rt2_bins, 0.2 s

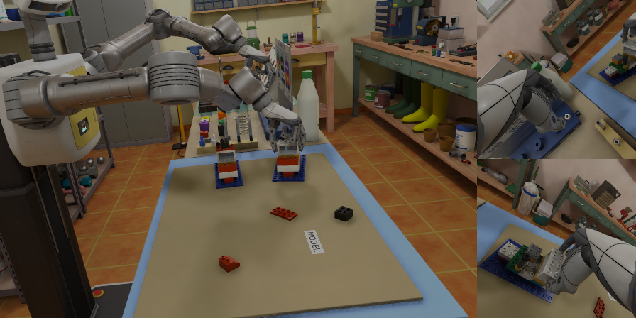R 731 -64 97, 0 0 -100, 97 -24 0, 38, tips 12 13 134, 17 87 135, 7 49 68, -11 47 60. L 684 272 228, 0 0 -100, -98 21 0, 44, tips 14 -21 134, 26 -81 135, 7 -81 135, -11 -44 71. Base. Camera 575 -1170 520, 0 93 -37, 99 -4 -9

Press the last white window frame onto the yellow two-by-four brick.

0 128 128 130 128 128 128 196 126 115 130 127 140 130 128 128 128 128 128 128 128 128 128 128 128 128 147 128 128 128 128 128 128 128 128 128 128 128 128 128 128 128
